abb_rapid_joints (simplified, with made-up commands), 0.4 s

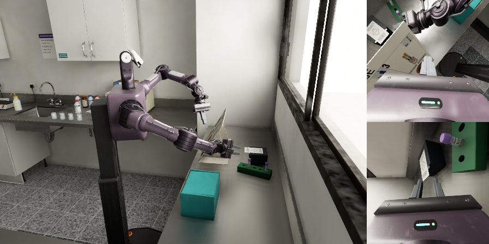R joints 73 29 -109 82 10 -29 -15, 691 -13 109, 84 40 -38, -23 -38 -90, 26. L joints 122 49 -117 111 -49 24 -94, 501 97 271, 14 -48 -87, -96 -28 0, 0. Torso joints 855. Base. Camera 234 -1434 837, 8 94 -34, 100 -9 -3
T_ROB_R: MoveAbsJ [72.6,29.2,-109.1,81.7,10.1,-29.0,-14.7], v10, fine, tool0;
T_ROB_R: g_MoveTo 26.1;
T_ROB_L: MoveAbsJ [122.4,49.5,-117.0,111.0,-49.5,23.7,-94.2], v10, fine, tool0;
T_ROB_L: g_MoveTo 0.0;
Set_torso [854.6];
Set_base [0.0,0.0,0.0];

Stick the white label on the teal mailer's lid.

T_ROB_R: MoveAbsJ [66.9,22.2,-106.1,71.1,16.1,-24.9,-6.5], v150, fine, tool0;
T_ROB_L: g_MoveTo 0.2;
